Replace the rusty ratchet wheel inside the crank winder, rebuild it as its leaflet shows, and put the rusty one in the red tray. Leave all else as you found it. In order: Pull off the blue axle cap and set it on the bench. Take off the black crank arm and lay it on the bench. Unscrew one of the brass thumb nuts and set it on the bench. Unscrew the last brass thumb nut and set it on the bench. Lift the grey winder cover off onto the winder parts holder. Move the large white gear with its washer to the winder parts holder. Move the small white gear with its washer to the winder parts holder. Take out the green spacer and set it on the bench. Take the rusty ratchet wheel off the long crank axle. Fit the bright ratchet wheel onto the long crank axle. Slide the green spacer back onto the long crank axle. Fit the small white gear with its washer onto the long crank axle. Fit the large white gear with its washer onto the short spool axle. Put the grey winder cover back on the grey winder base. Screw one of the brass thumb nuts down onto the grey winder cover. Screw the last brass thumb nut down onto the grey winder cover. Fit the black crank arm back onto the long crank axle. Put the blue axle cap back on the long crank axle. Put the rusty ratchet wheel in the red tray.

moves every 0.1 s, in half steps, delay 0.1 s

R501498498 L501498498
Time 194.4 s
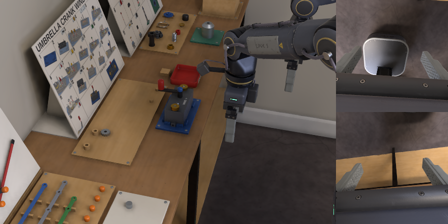C537 R589713574500600500472500404110e653611562 L545713520500600500528500596110e581619460

B503497500
B510489500
B519479500
B528470500
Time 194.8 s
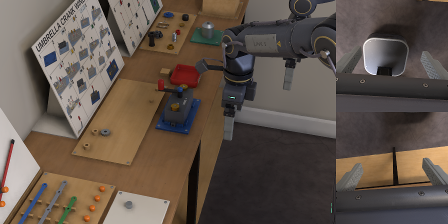C537 R587712577500600500472500404110e652611565 L543712523500600500528500596110e580619462

B535463500
B538458500
B541455500
B541456500
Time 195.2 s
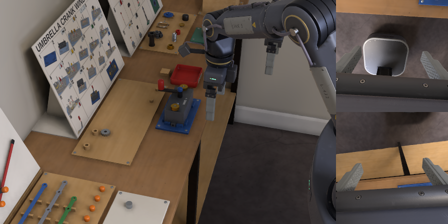C537 R577713598500600500472500404110e642611583 L533713544500600500528500596110e571619481

B538459500
B532465500
B526472500
B517482500
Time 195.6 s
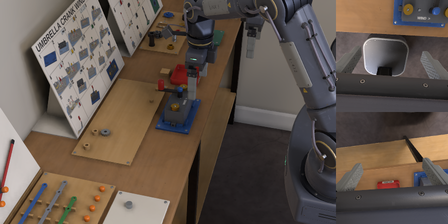C537 R567713619500600500472500404110e632611605 L523713565500600500528500596110e560619503

B508491500
hold
hold
hold
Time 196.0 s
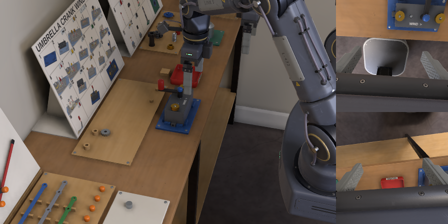C537 R565713623500600500472500404110e629611611 L521713568500600500528500596110e557619508

hold
hold
hold
R493502496501492503460 L501500503500510500460
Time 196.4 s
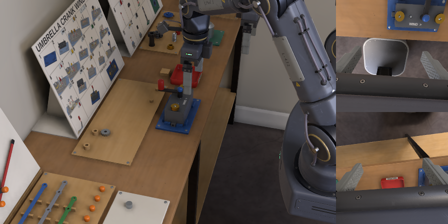C537 R565713623500600500472500404110e629611611 L521713569500600500528500596110e557619509

R482506495503482508460 L499504511500526500460
R463512492503464515460 L495510522500548500460
R447516489502448523460 L493514532502568501460
R432524483498432530460 L492518541502584501460
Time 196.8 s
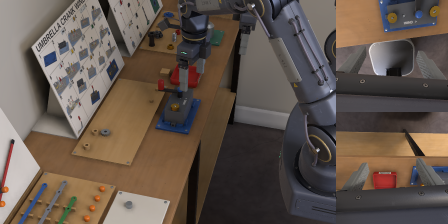C537 R559715622492600500491500400080e627611612 L520714572500600500552500585086e555621510

R421528480495420536460 L493520544500590500460
R422526478491420536500e454520542 L494518542500588500460
R427524476485422533500e452532559 L492518541500584500467
R423524474480420530500e443550576 L493516539502584501500
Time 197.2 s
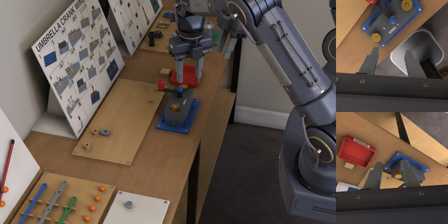C537 R542721618472595484547499412033e619613617 L518719582500600500594500535040e548628516

R422524471475416527500e433572591 L494516538502580501500
R430522471471420526500 L495512531500566500500
R441520474472430519500 L496510521500546500500
R458514481480448512500 L500504509502524501500
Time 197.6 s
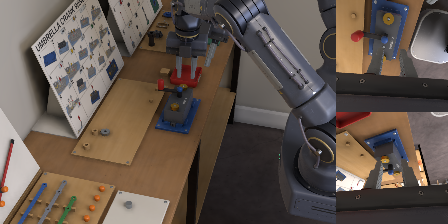C537 R526727612475583449589499454033e605627635 L516722590500600499598499482028e542635521

R475508487487466507500
R488502492491482504500
R496500495 L501498498500500500500
L501498498
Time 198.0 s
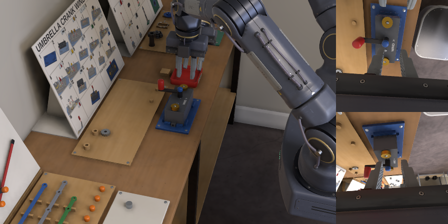C537 R521729610484576437597500476033e596639643 L516723591500600500597500476028e542637521

hold
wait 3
R502496496 L502496496
hold
L502498496
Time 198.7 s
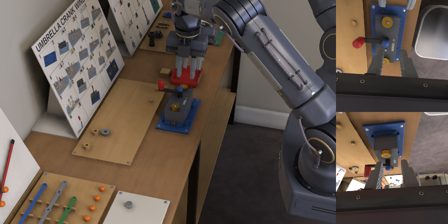C537 R521728610484576437597500475033e596639643 L516722591500600500597500475028e542637521

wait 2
R498506490 L494504499
R491514482 L487510500
R481528468 L484524501
R474538458 L486538502
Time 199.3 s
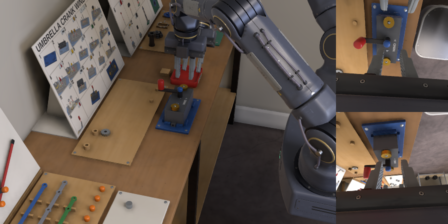C537 R520730608484576437597500475033e594640643 L515724591500600500597500475028e541638522

R480540465 L491546500
R489536481 L496542498
R496528491 L502530496
R500518496 L504516497
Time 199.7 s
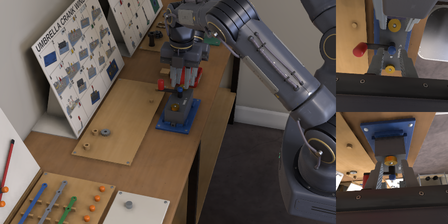C537 R516738602484576437597500475033e587646643 L513733591500600500597500475028e539642524

R502508496 L503506499
L501502498
hold
L501498498500500500479
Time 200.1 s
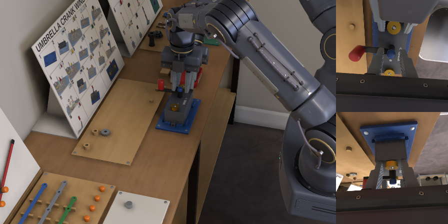C537 R516740602484576437597500475033e587647644 L513735591500600500597500475028e538643525

L501498498
hold
hold
hold
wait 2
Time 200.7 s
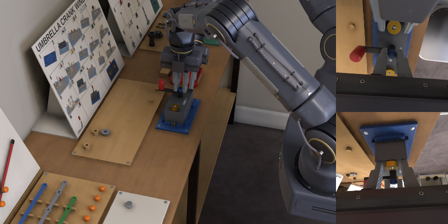C537 R516740601484576437597500475033e587647644 L513735591500600500597500475015e538643525

hold
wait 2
L501488498
L499474497
L498456495
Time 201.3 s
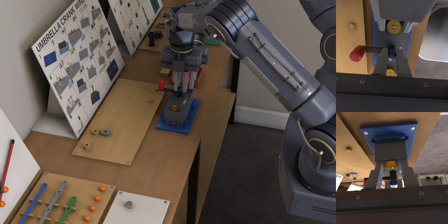C537 R516740601484576437597500475033e587647644 L513734591500600500597500475015e538643525

R504506497 L496450487
R503498499 L488466476
R504488505503500499500 L480494460
R508472515507500499500 L471524447
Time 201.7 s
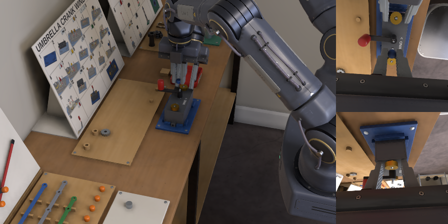C537 R516740602484576437597500475033e587647644 L511726588500600500597500475015e539639521

R514464530513500497505 L465546437
R520474553522500493500 L459560427
R527484575531500491500 L456568424
R534490592541500490500 L464572434
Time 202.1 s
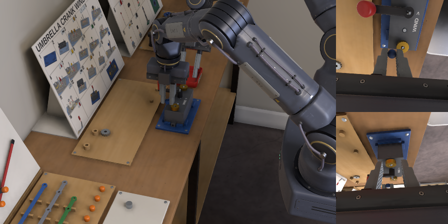C537 R519734611487584448597500475033e590640641 L502737574500600500597500475015e534640513

R538488605547500488500 L473574448
R539486608548500486500 L482564466
R538488601545500487500 L492548485
R532488591541500490500 L499534493
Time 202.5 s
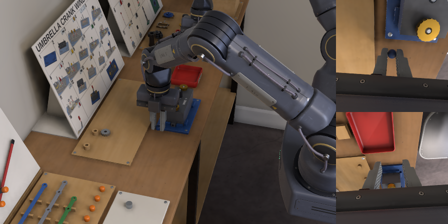C537 R527732634495597478597500475038e594632634 L497752564500600500597500475015e529646509

R526490572533500492500 L500520496
R518492548522500496500
R510494528513500496500
R505496512
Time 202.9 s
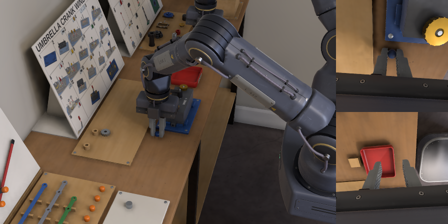C537 R532730648499600499597500475038e595628631 L497756564500600500597500475015e527648510

hold
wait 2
L503500499500502500513
hold
hold
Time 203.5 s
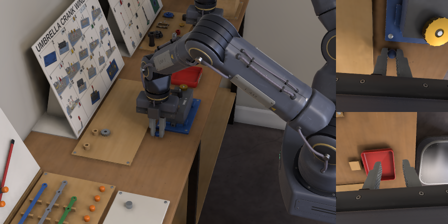C537 R532730649500600500597500475038e595628630 L497756564500600500597500475015e527648510

L501500498
hold
hold
L501492498
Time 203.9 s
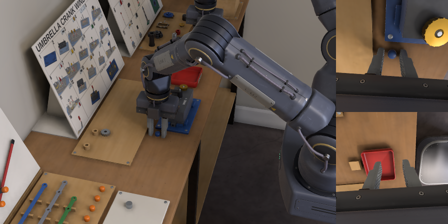C537 R532730649500600500597500475038e595628630 L497756564500600500597500475028e527649510

L501480498
L503458499502496501500
L504434505502490501500
L512426515500472500497
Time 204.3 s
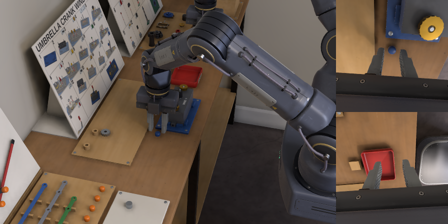C537 R532730649500600500597500475038e595628630 L497750564500600500597500477028e528646509

L522434532500446500500
L530448547500420500500
L536464557500404500500
L538472562500398500500
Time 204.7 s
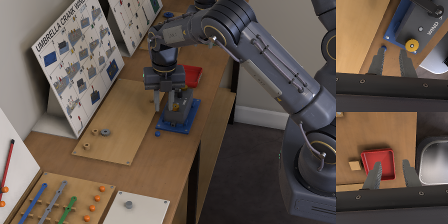C537 R532730649500600500597500475038e595628630 L502737572500600500597500523025e536638513

L541474564500392500500
L540476559500398500500
L534478551500410500500
L525482540500430500500
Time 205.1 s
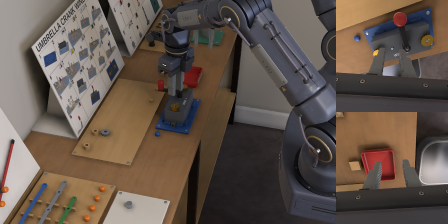C537 R532730649500600500597500475038e595628630 L510731586500600499553501585025e545636526

L517490524500454500500
L511492514502474501500
hold
hold
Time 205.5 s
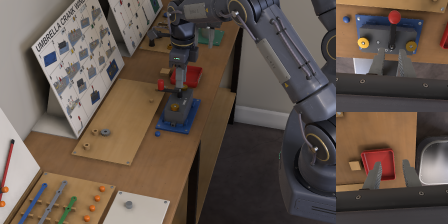C537 R532730649500600500597500475038e595628630 L513729591499600500525500597025e550636531

L500500496500500500500
hold
L501504498
L499514497
L497528496
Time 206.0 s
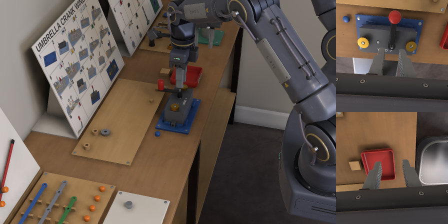C537 R532730649500600500597500475038e595628630 L513730591500600500525501597025e550636531

L500540496501500498500
L501540498
L501528498
L501514498
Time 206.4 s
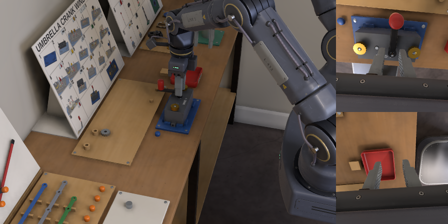C537 R532730649500600500597500475038e595628630 L513738591501600500525500597025e548640533

hold
hold
L501498498500500500483
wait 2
L502498496
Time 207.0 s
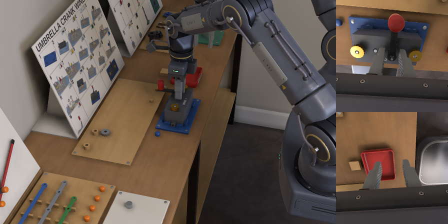C537 R532730649500600500597500475038e595628630 L512740591500600500525500597025e548641534

hold
hold
hold
hold
L501488498
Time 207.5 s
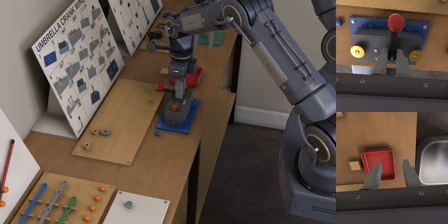C537 R532730649500600500597500475038e595628630 L513740591500600500525500597015e548641534

L501472498
L501448498
L502432496
L501428489
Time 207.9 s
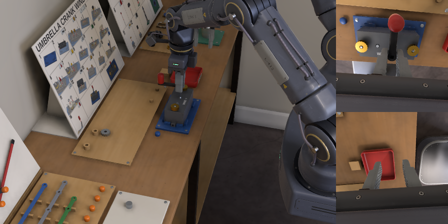C537 R532730649500600500597500475038e595628630 L512732591500600500525500597015e549638532

L499438479
L497466462499500497500
L496498442498500495500
L493528422499500493500e475490456
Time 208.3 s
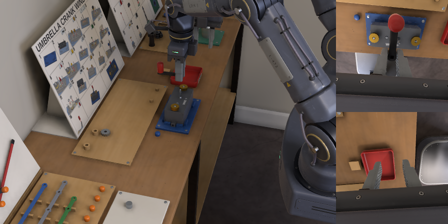C537 R532730649500600500597500475038e595628630 L512722585502600500525500597015e551632526

L491548412497498492500e470496453
L489558402497500492500
L491560399497500492500
L491560399497500492500
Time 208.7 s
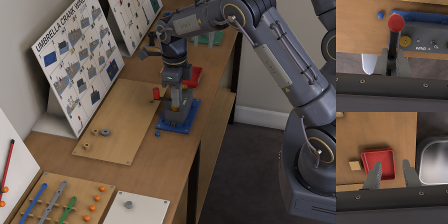C537 R532730649500600500597500475038e595628630 L510733566508600498525500597015e546630516

L491556403497500492500
L491556403497500492500
L491554412499500493500
L494548436498500495500
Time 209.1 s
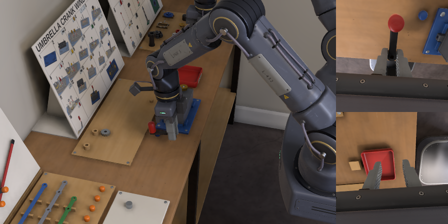C537 R532730649500600500597500475038e595628630 L508746545514599497525500597015e539632507

L499542459
L498530481
L500518491500500500500
L502508496
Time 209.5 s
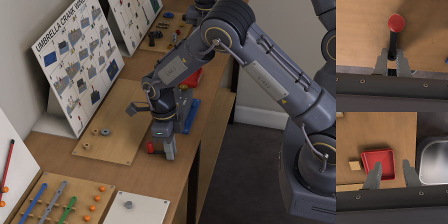C537 R532730649500600500597500475038e595628630 L507754538516599496525500597015e534636505

hold
hold
L503500499500500500511
hold
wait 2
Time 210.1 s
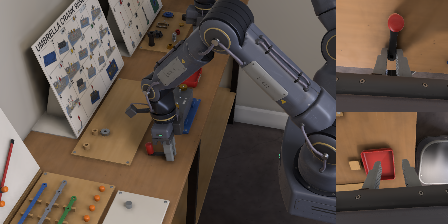C537 R532730648500600500597500475038e595628630 L507755538516599496525500597015e534636505

L500498500
hold
L501492498
L501482498
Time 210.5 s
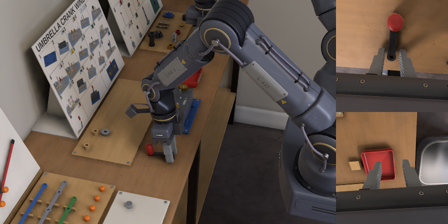C537 R532730648500600500597500475038e595628630 L507755538516599496525500597026e534637505

L502466501500506500500
L503448504502518501500
L502442510502540501507
L502450519501568503500
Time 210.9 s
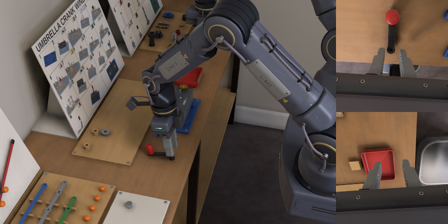C537 R532730649500600500597500475038e595628630 L507748538515599495531500595026e537633503

L500468527501588503500
L501480530503596504500
L501488530504598502500
L501490532504600502500
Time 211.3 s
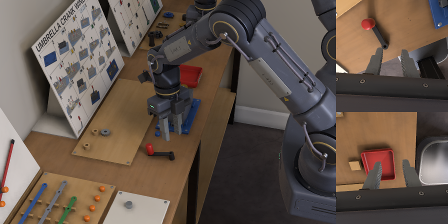C537 R532730649500600500597500475038e595628630 L507740544508599489580500560033e539631503

L501490534504602500500
L501490532504600500500
L501490532504600500500
L501490532505598498500
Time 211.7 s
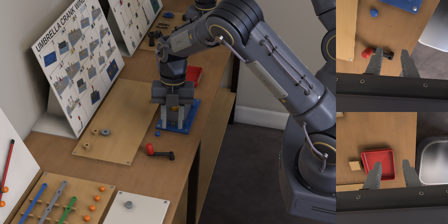C537 R532730649500600500597500475038e595628630 L507738551499599489599499488033e537632502

L502488535505600498500
L503488533504598497500
L505488534504602497500
L503490533502602496500
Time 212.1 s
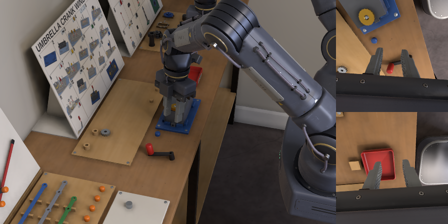C537 R532730649500600500597500475038e595628630 L507736559495600495564499423033e534635500

L503490533502600496500
L505490534502602496500
L506490532500602496500
L504488531498602495500
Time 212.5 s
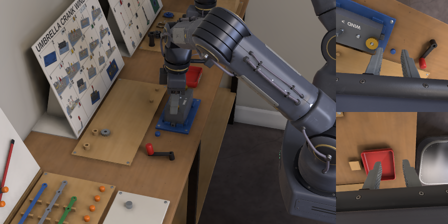C537 R532730649500600500597500475038e595628630 L508734567496600500493500400033e530640499

L506488532498600495500
L505490530499594497500
L504492522498576499500
L504494513498550499500
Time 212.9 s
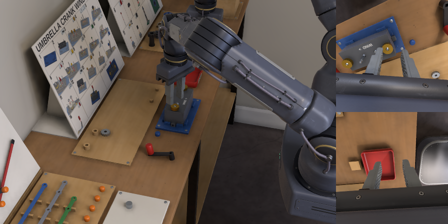C537 R532730649500600500597500475038e595628630 L509731574499600500428500431033e526646502

L504496506501528498500
L502498501
hold
hold
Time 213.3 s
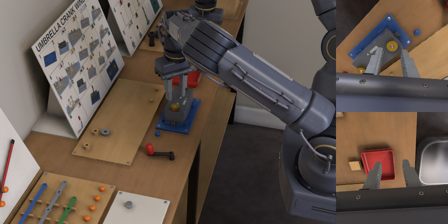C537 R532730649500600500597500475038e595628630 L509731576500600500413500451033e525648503

hold
L502508496
L500522496
L500536496
